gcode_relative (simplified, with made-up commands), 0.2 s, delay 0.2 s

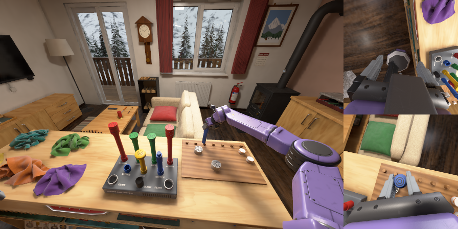R 681 -421 205, 53 3 -85, 6 -100 0, 31. L 380 465 331, 0 0 -100, 72 -69 0, 94. Base. Camera 135 -22 712, 81 -22 -54, -26 -97 0

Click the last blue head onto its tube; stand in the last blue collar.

T1 G91 G1 X-26.6 Y40.4 Z7.2 A0.0 B0.0 C1.4 S0.0
